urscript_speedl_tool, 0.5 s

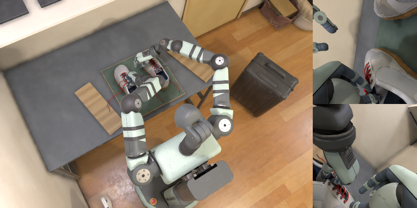R -15 1318 707, -29 95 -12, -92 -31 -23, 9, tips 12 24 105, 13 55 105, 6 37 62, -8 33 55. L -66 1391 639, -46 88 -15, 39 4 -92, 0, tips 13 -30 104, 14 -50 105, 5 -37 62, -8 -34 55. Base. Camera 2260, 6 94 35, 100 -6 0

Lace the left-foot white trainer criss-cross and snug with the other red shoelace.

speedl(in_tool([0.000, 0.000, 0.000, 0.00, 0.00, 0.00]), a=5) # right
rq_move(226) # right
set_thumb([0.000, 0.000, 0.000]) # right
set_index([0.000, 0.000, 0.000]) # right
set_middle([0.000, 0.000, 0.000]) # right
set_ring([0.000, 0.000, 0.000]) # right
speedl(in_tool([0.001, 0.001, 0.026, 0.00, 0.00, 0.00]), a=5) # left
rq_move(251) # left
set_thumb([0.000, 0.000, 0.000]) # left
set_index([0.000, 0.000, 0.000]) # left
set_middle([0.000, 0.000, 0.000]) # left
set_ring([0.000, 0.000, 0.000]) # left
set_base([0.000, 0.000, 0.000])
